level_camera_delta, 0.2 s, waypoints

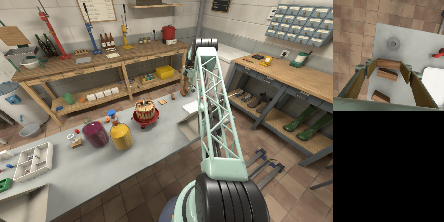R 222 757 1126, 0 100 1, 53 1 -85, 87. Camera 1588, 0 70 72, 100 0 0

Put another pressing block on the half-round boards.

R489456487499490500485
